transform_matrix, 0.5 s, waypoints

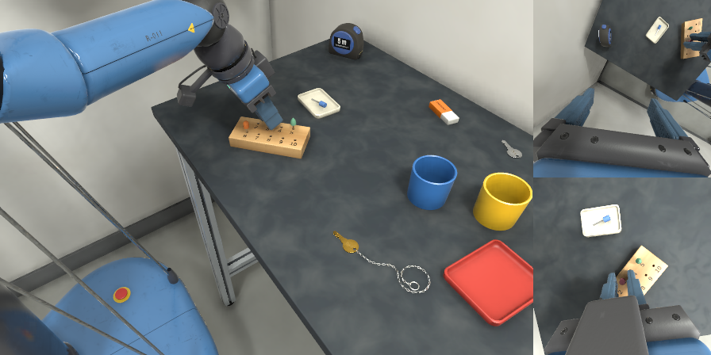R 471 -70 843, 41 -2 -91, -4 -100 0, 20. L 615 165 1096, 8 -4 -100, -94 -33 -6, 94. Camera 187 -579 1286, 33 62 -72, 85 -52 -7
right matrix: 0.913 -0.040 0.407 0.471 -0.037 -0.999 -0.017 -0.070 0.407 0.000 -0.913 0.843; gripper: 0.020
left matrix: 0.327 -0.941 0.083 0.615 -0.943 -0.331 -0.041 0.165 0.066 -0.065 -0.996 1.096; gripper: 0.094

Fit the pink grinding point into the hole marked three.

right matrix: 0.913 -0.040 0.407 0.470 -0.037 -0.999 -0.016 -0.070 0.407 0.000 -0.913 0.871
